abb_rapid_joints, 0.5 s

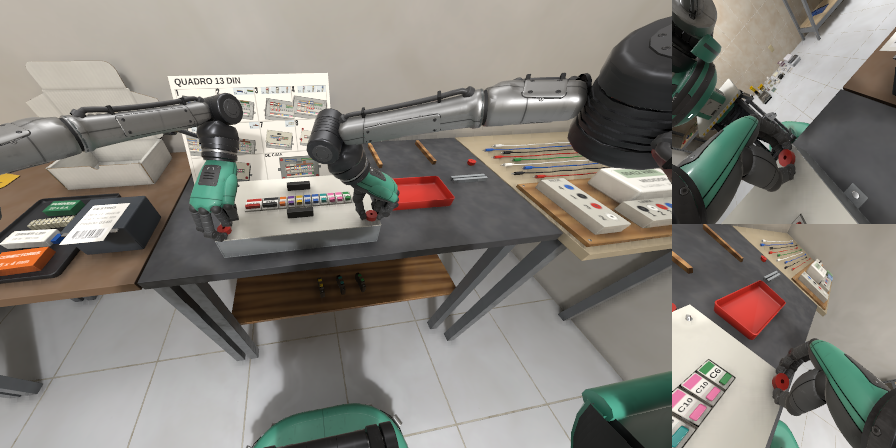R joints 117 26 -116 97 87 -104 152, 498 -156 79, 2 1 -100, 7 -100 0, 20, tips 14 30 124, 23 64 125, 6 65 125, -10 43 56, -22 42 51. L joints 105 23 -105 65 118 -115 -154, 498 164 78, -1 -1 -100, 96 -27 0, 20, tips 14 -30 124, 24 -64 125, 6 -65 125, -10 -43 56, -22 -42 51. Torso joints 233. Base. Head -9 38. Camera 145 -13 425, 68 -12 -72, -15 -99 2
T_ROB_R: MoveAbsJ [117.2,26.2,-115.6,97.5,87.5,-103.8,151.8], vmax, fine, tool0;
T_ROB_R: g_MoveTo 19.8;
T_ROB_R: Set_thumb [13.9,29.6,123.8];
T_ROB_R: Set_index [23.5,64.0,125.1];
T_ROB_R: Set_middle [6.4,64.9,124.9];
T_ROB_R: Set_ring [-10.0,42.9,55.7];
T_ROB_R: Set_little [-22.0,42.1,50.6];
T_ROB_L: MoveAbsJ [104.9,23.4,-105.3,65.0,117.8,-115.0,-153.6], vmax, fine, tool0;
T_ROB_L: g_MoveTo 19.7;
T_ROB_L: Set_thumb [14.1,-29.8,123.9];
T_ROB_L: Set_index [23.5,-63.8,124.7];
T_ROB_L: Set_middle [5.9,-65.0,125.3];
T_ROB_L: Set_ring [-10.0,-43.3,55.8];
T_ROB_L: Set_little [-22.0,-41.9,50.8];
Set_torso [233.0];
Set_base [0.0,0.0,0.0];
Set_head [-8.9,38.1];

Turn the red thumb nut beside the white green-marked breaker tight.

T_ROB_R: MoveAbsJ [116.8,25.7,-115.5,96.3,88.4,-104.4,152.3], vmax, fine, tool0;
T_ROB_R: g_MoveTo 27.3;
T_ROB_R: Set_thumb [14.6,24.7,124.1];
T_ROB_R: Set_index [23.7,68.8,125.3];
T_ROB_R: Set_middle [6.4,69.6,124.7];
T_ROB_R: Set_ring [-10.3,42.4,55.9];
T_ROB_R: Set_little [-21.3,41.3,51.2];
T_ROB_L: MoveAbsJ [104.9,22.9,-105.6,65.1,117.1,-115.3,-154.2], vmax, fine, tool0;
T_ROB_L: g_MoveTo 28.2;
T_ROB_L: Set_thumb [14.2,-24.0,124.3];
T_ROB_L: Set_index [23.5,-68.9,124.8];
T_ROB_L: Set_middle [5.8,-70.3,125.5];
T_ROB_L: Set_ring [-10.4,-42.8,56.0];
T_ROB_L: Set_little [-21.4,-41.5,50.8];
Set_base [-0.1,0.0,0.0];
Set_head [-8.8,38.0];
